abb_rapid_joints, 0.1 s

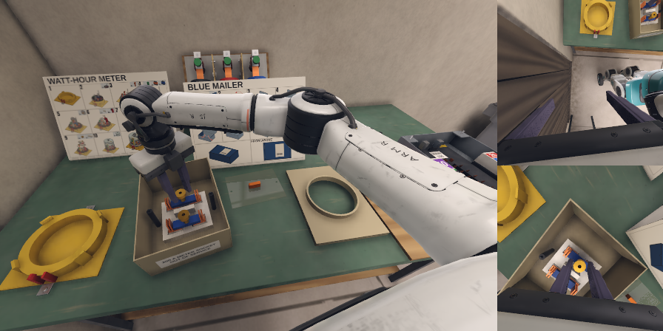R joints 88 -1 -89 62 -92 90 -149, 515 42 74, 0 0 -100, 53 -85 0, 36. L joints 150 -8 74 97 27 98 76, 139 506 413, 0 0 -100, 0 -100 0, 128. Torso joints 377. Base. Head -20 44. Camera 147 -28 490, 68 -25 -69, -34 -94 0
T_ROB_R: MoveAbsJ [88.3,-1.1,-88.9,61.5,-92.0,90.2,-149.5], vmax, fine, tool0;
T_ROB_R: g_MoveTo 35.9;
T_ROB_L: MoveAbsJ [149.7,-7.7,73.7,97.4,27.1,98.1,75.9], vmax, fine, tool0;
T_ROB_L: g_MoveTo 128.0;
Set_torso [376.7];
Set_base [0.0,0.0,0.0];
Set_head [-20.1,44.0];

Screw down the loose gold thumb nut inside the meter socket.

T_ROB_R: MoveAbsJ [88.3,-1.1,-88.9,61.6,-92.0,90.2,-150.2], vmax, fine, tool0;
